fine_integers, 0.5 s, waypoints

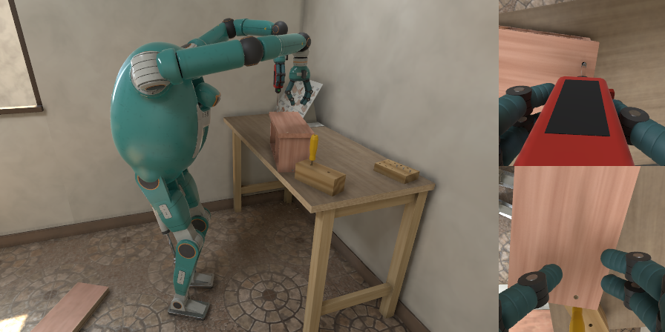R 514 116 1044, 2 1 -100, 93 37 2, 30, tips 0 -24 146, 12 23 147, -12 23 147. L 430 333 1088, 1 -3 -100, -20 98 -3, 34, tips 0 25 144, 12 -27 146, -12 -26 146. Base. Camera 407 -1202 1325, -7 91 -41, 100 8 1
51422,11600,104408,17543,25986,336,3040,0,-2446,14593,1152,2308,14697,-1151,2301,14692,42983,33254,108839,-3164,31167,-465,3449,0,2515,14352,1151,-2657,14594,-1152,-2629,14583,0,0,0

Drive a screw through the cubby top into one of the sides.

51631,11758,104449,17538,25978,329,3057,0,-2508,14545,1151,2377,14626,-1152,2378,14624,42967,33454,107239,-3095,31263,-311,2031,0,-1900,11709,1152,1218,12878,-1152,1226,12870,6,1,0
